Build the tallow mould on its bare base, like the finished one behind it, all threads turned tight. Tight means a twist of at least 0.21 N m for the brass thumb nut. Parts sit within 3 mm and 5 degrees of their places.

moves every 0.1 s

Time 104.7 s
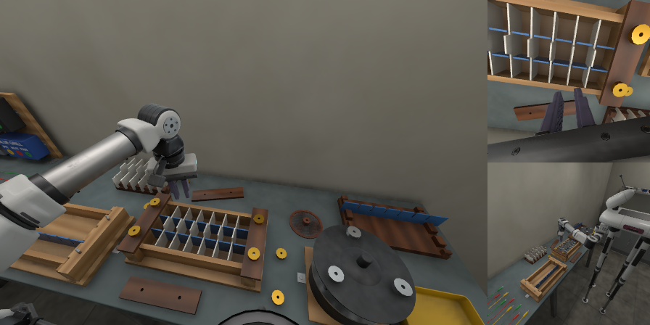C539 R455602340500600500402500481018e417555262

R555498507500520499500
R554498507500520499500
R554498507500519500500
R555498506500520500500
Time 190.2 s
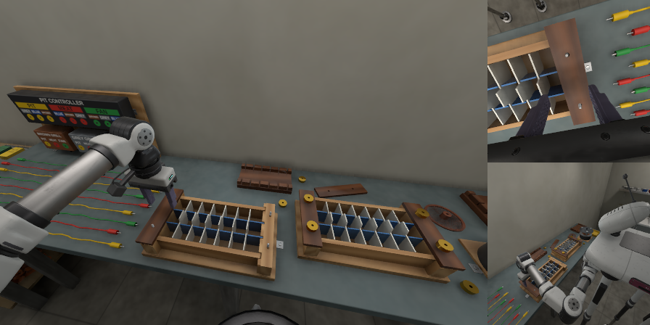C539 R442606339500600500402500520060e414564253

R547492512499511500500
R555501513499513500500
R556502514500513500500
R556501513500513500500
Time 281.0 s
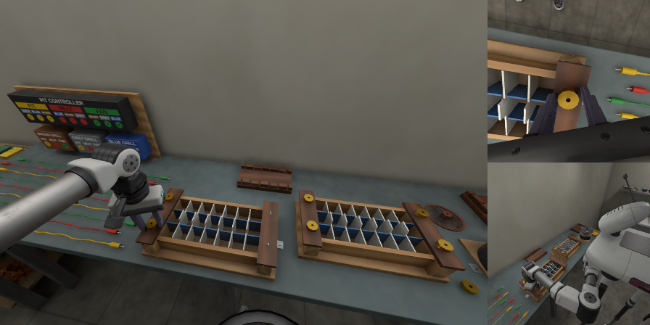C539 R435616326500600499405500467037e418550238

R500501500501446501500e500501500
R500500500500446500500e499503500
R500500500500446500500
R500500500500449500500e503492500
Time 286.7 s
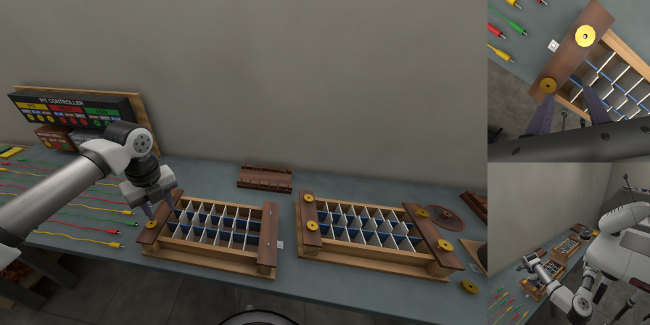C539 R446605330500600500574500567044e415558244

R552500521500485500500
R553501520500485500500e505492542
R553501519500485499500e507494543
R553501518500485499500e511491544
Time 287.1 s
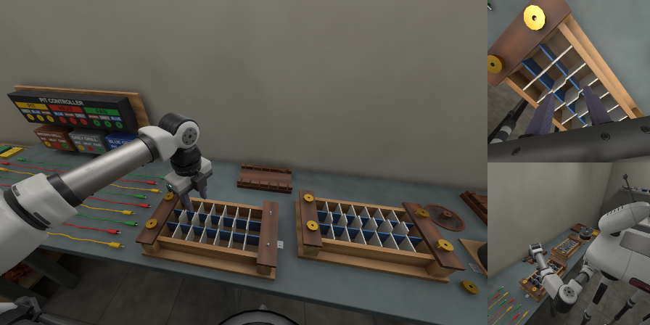C539 R468606338500600499558500581044e417554262

R554501517501484500500
R555501515501484500500
R555500514500484500500e519492545
R555500513500485499500e521497546
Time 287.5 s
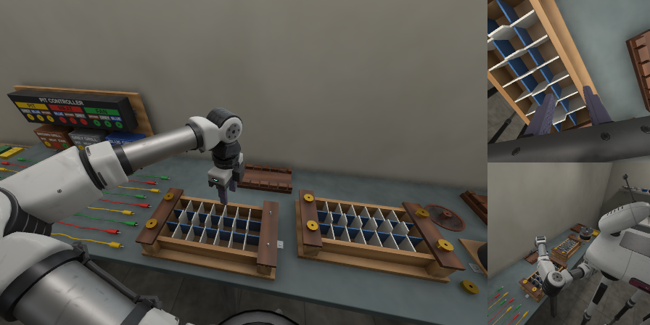C539 R491606345500600499538501592044e425548281

R556501511500485499500e521507548
R556501509501484500500e525505546
R556501508501484500500e530500543
R556501507500484500500e532505543
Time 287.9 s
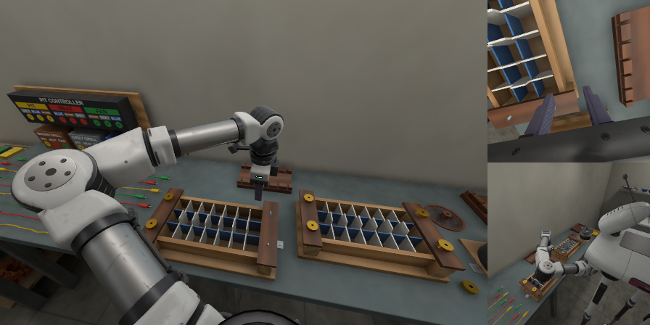C539 R514606349500600500517500599044e436549300

R556500505500484499500e535505541
R556501503500484499500
R556501501501483500500
R557500500501483500500e543504533
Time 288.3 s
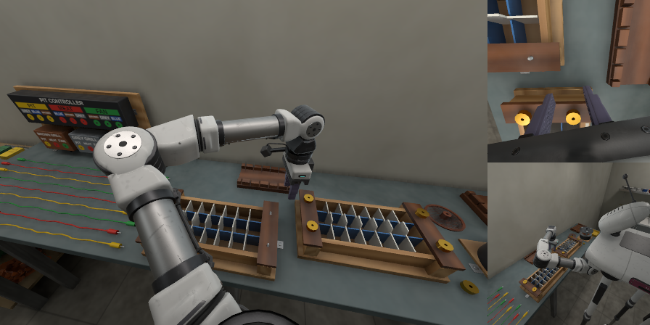C539 R535607350500600499496501600044e452548315

R557500499500484499500e544509532
R556502497500484499500e546502526
R556501495500484500500e548494520
R556500493501484500500
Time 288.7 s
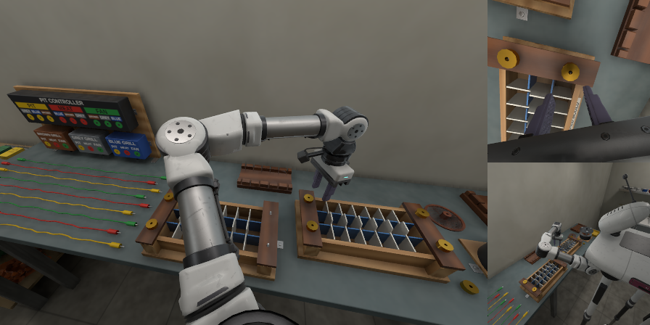C539 R561607348500600499470501595044e471549327

R556500492501484500500e550503517
R556501491500484499500e550513517
R556501489500484499500
R555501487500484500500
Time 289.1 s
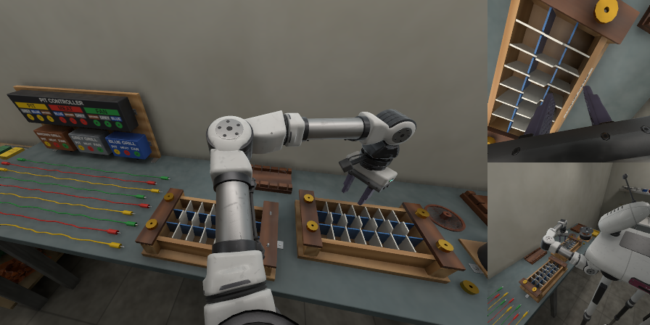C539 R585608344499600499449501586044e493552333

R555500486501484500500
R554501485501484499500
R554501483500485499500
R553501482500485500500
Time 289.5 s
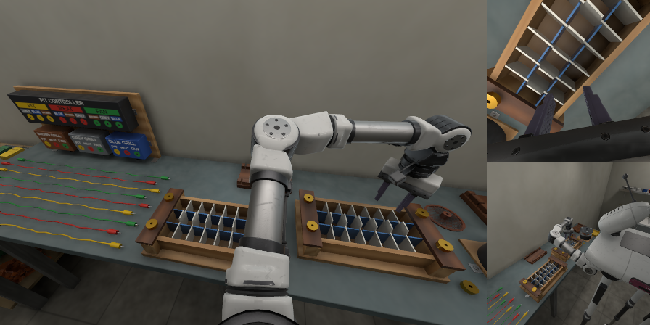C539 R605608338499600499433500574044e515551332

R553501480500485500500
R553500479501485499500
R552500478501485499500
R551501477501485500500
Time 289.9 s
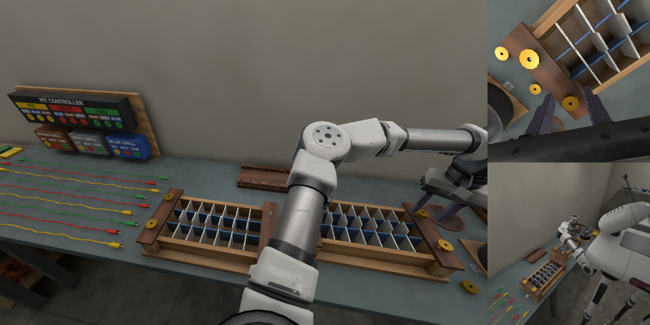C539 R629609328499600499417500555044e537552327

R548501477500486500500
R544501479500487499500
R534500484500490499500
R524500489501493499500
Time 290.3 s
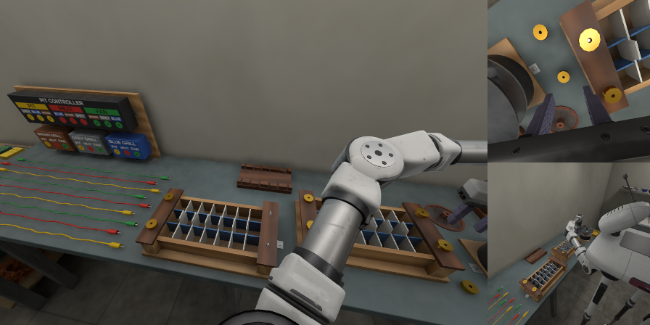C539 R645609320499600499409499540044e555554317

R512500494
R504500498500499500500
hold
R500500500
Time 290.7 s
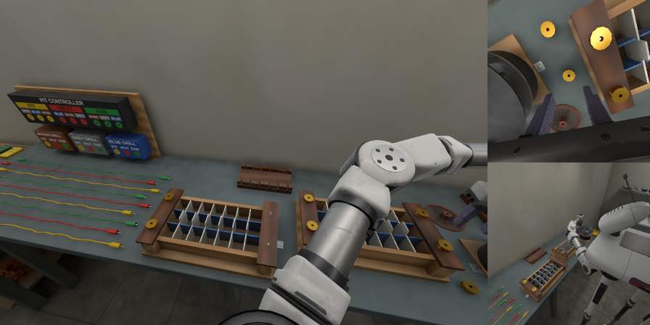C539 R647609320499600499408499538044e558555315

R500501500
R500509500
R500520500
R499531500
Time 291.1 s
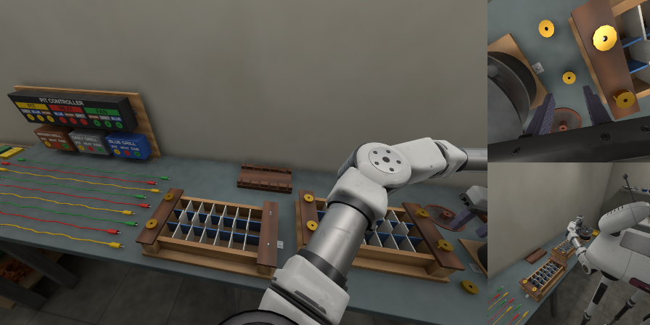C539 R648613319499600499408499539044e558556315

R499538501500499499500
R499538501
R500533501
R500526500
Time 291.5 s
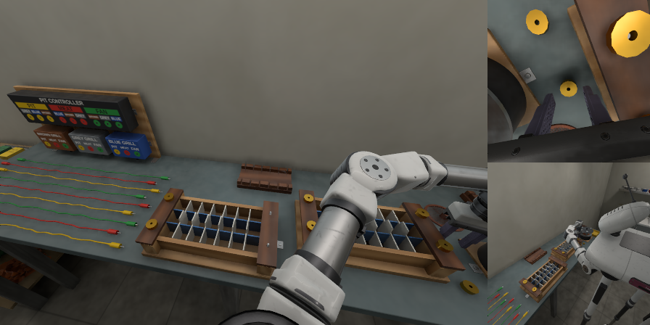C539 R647628320499600499407500538044e557563318

R500521500
R500517500
R500515500
R500509500
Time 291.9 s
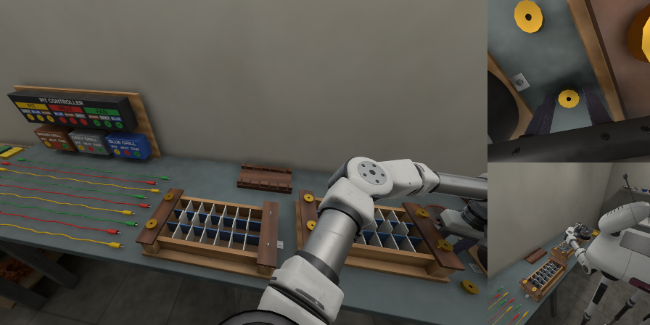C539 R647636319500600499407500538044e558567318

hold
hold
R500500500500500500460
R500500500500500500460
R500500500500500500460
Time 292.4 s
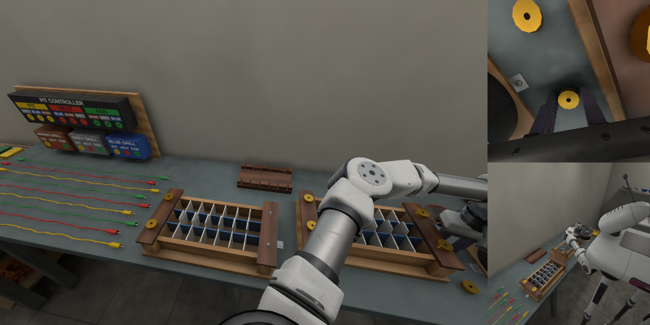C539 R647637320500600499407500538030e558567318

R500500500500500500464
hold
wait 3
R500489500
R500477500
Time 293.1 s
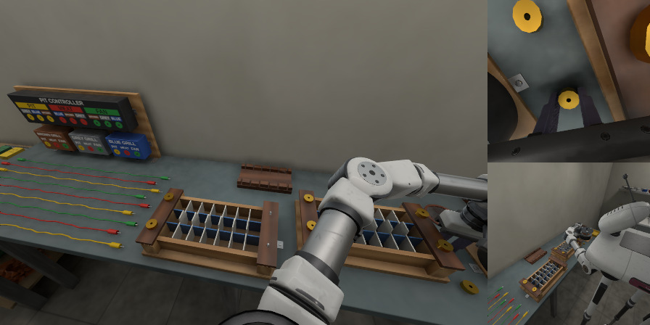C539 R647635319500600499407500538029e558567318

R500463500
R500455500
R498448500500499501500
R493448501500497501500
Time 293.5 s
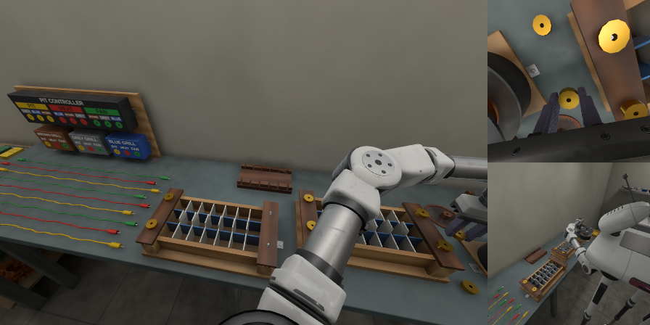C539 R647618320499600499407500537029e557558317

R478460504500492500500
R460476509500486500500
R449490511500482500500
R446498511499481501500e447493524
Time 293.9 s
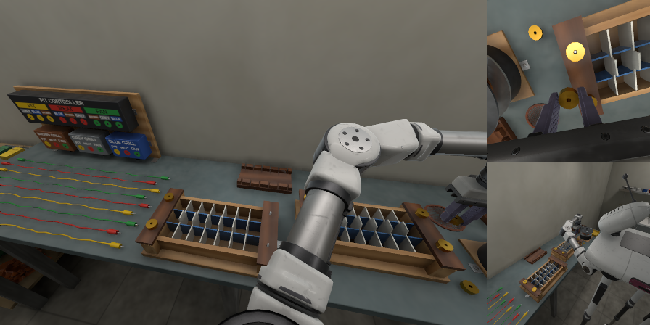C539 R633605323500600500402500521029e543549322

R446502511499480501500e447501523
R445503512499480501500e447503520
R445502511500480500500e446508518
R445502511500480500500e446506513
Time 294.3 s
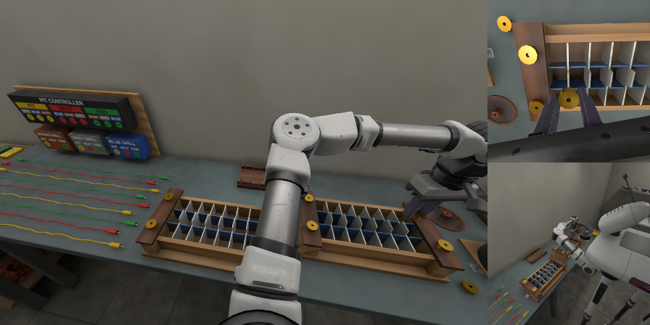C539 R614606327500600499400500496029e521550331

R445502511499480501500e446500507
R445501510499480501500e446495502
R445501509500481500500
R445502508500481500500e445497495
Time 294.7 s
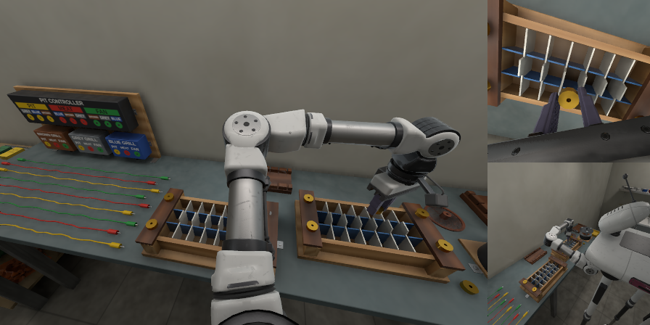C539 R591606331500600500405500468029e498549332

R445502506499480501500e447510496
R445501505499480501500e447513494
R445501504500480500500e448507488
R445501503500481500500
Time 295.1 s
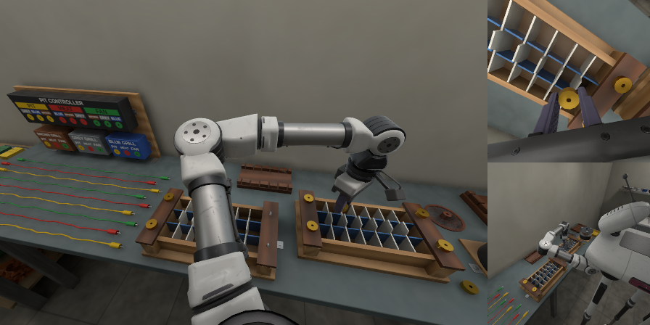C539 R565606334500600500420500440029e475552329

R445501502500481500500
R445501503500480501500
R445501503499480501500
R446501503499481500500e454503468
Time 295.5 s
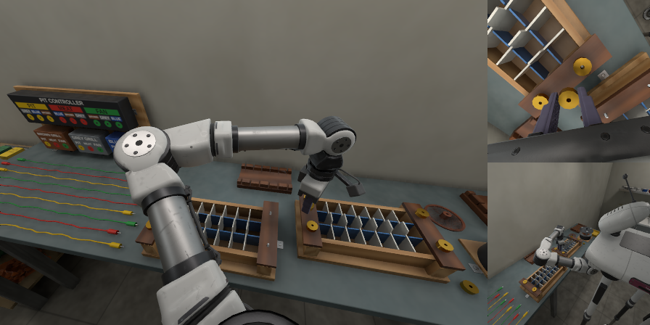C539 R545607335500600500437500422029e454551318

R448501502500482500500e458505467
R453501502500484501500
R463500502500487501500
R474500502500491500500
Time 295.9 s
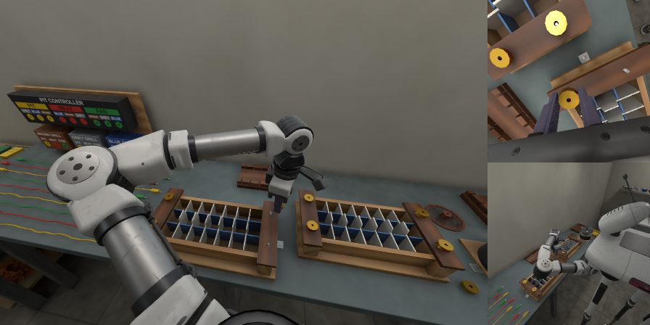C539 R525607336500600500459500409029e439552305

R487500501500495500500
hold
R500500500
hold
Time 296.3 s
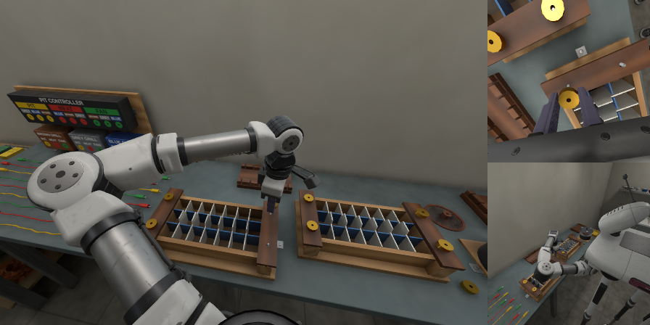C539 R520607336500600500465500407029e436552302

R500501500
R500508500
R500515500
R499515500
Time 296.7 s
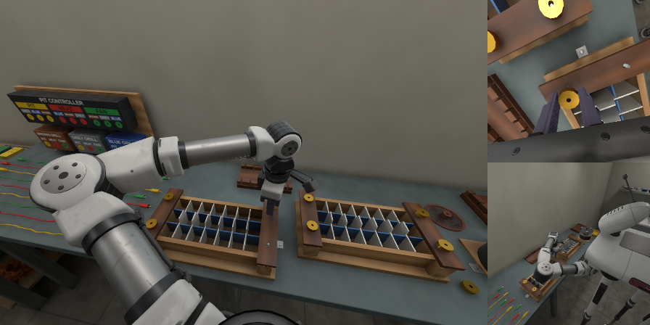C539 R520611336500600500465500407029e436553303

R500512500
R500508500
R500506500
R500505500
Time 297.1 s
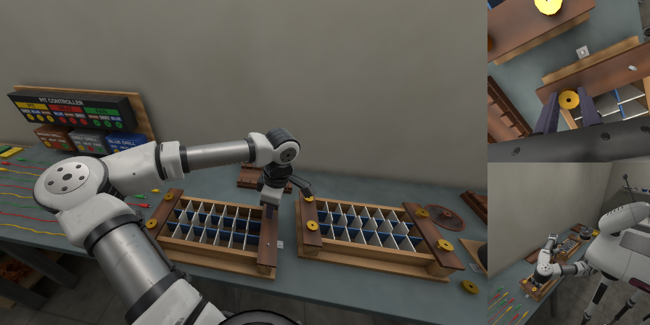C539 R520614336500600500464500407029e436555303

R500504500
R500502500
R500501500
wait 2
R500501500500523500500
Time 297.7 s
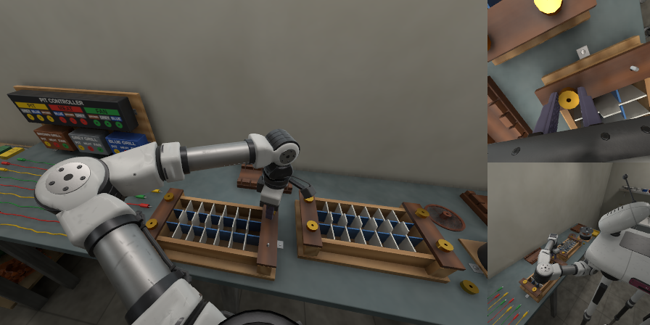C539 R520615336500600500464500407029e436555303

R500501500500546500500e498518505
R500501500500558500500
R500501500500559500500
R500501500500559501500
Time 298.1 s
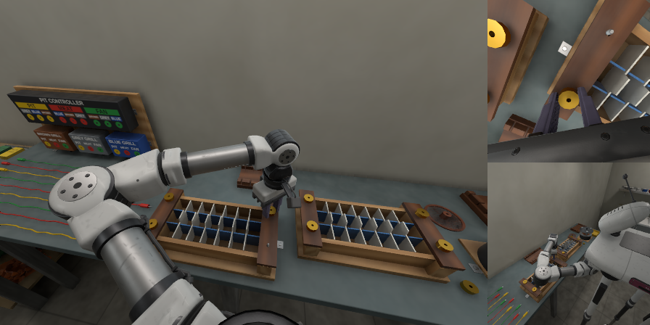C539 R520615336500600500417500445029e435562305

R500501500500559501500
R500501500500559500500e501519505
R500501500499559500500
R500501500499559500500
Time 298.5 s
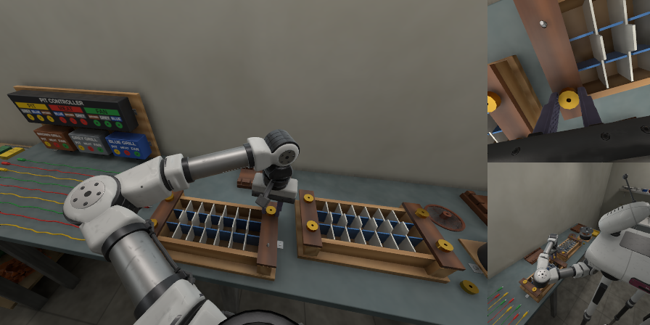C539 R519615336500600500406500535029e435569307

R500501500500559500500e501499500
R500501500500559500500
R500501500500559500500
R500501500500559500500e500497499
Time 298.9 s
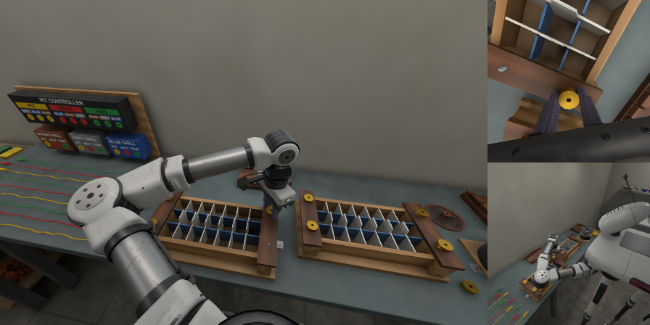C539 R519615336500600500464500593029e435571307

R500501500500558500500
R500501500500558500500e502501501
R500501500500559501500e501500501
R500501500500559500500e501494499
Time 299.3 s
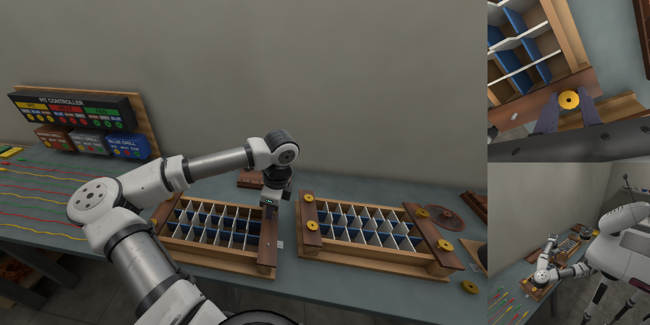C539 R519615336500600500545499589029e435570307

R500501500499558500500
R500501500499558501500e500505502
R500501500500558501500e500497500
R501501500500559500500
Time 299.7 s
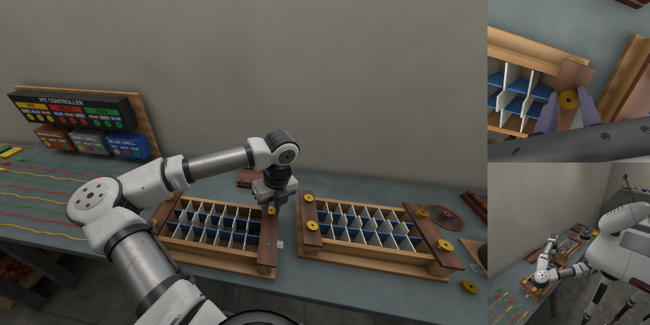C539 R519615336500600500596500527029e435569307

R501501500500559501500
R500501500500559501500e501500501
R500501500499558500500e501492499
R500501500499558500500
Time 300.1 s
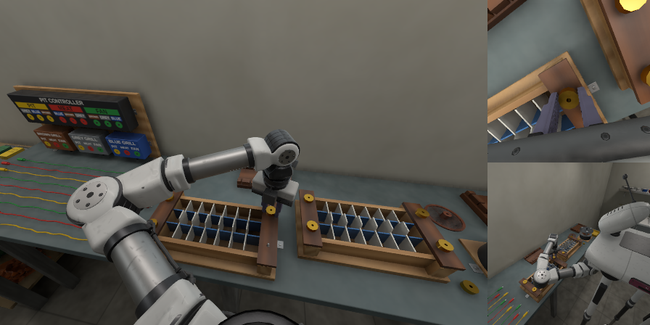C539 R520615336500600500589500455029e435569307

R501501500500555500500
R501501500500535500500
R501501500500514500500
hold
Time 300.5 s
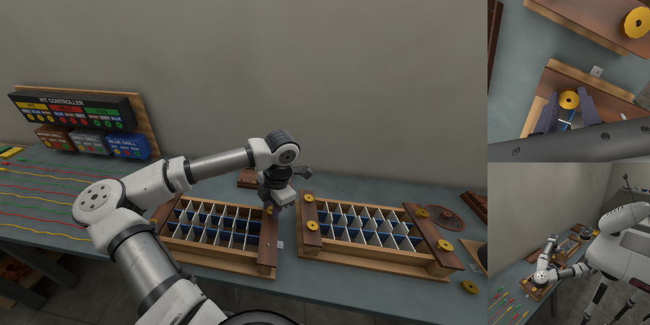C539 R520615336500600500547500412029e436572308

hold
R500501500500499500510
R500501500500499500508
hold
hold
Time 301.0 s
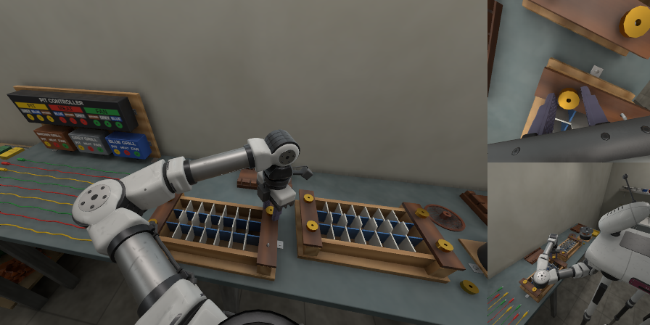C539 R519615336500600500546500411037e436572308

hold
hold
R500500500500496500500
R500500500500477500500
R500500500500457500500
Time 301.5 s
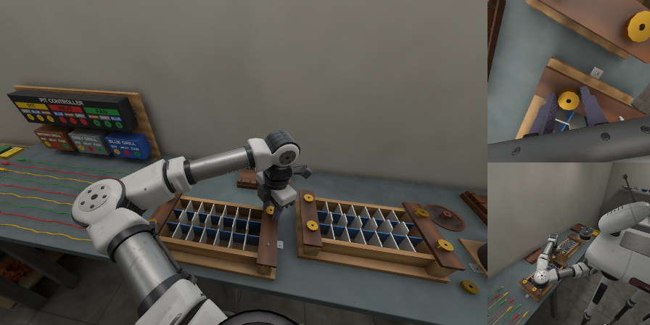C539 R520615336500600500551500414037e436571308

R500499500500445500500
R500499500501443500500
R500500500501443500500
R500500500500443500500
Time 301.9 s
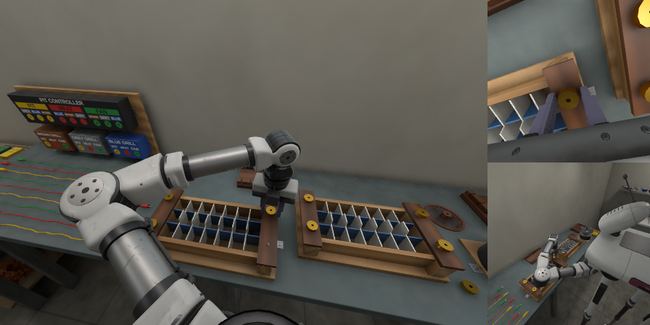C539 R520615336500600500596501473037e435565306

R500500500500442499500
R500500500500442499500
R500500500500443500500
R500500500500443500500
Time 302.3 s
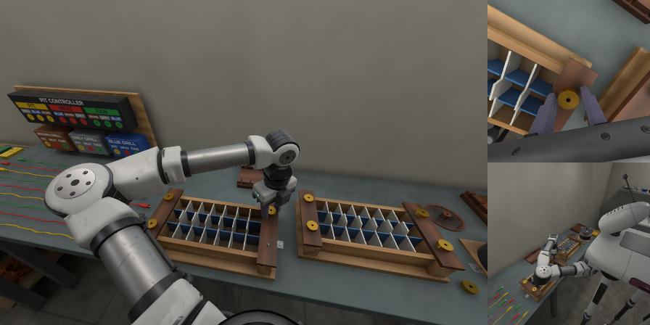C539 R520615336500600500579500561037e436558304

R499500500500443500500
R499500500501443500500e502477492
R500500500501443500500e502487496
R501500500500442500500e501497500
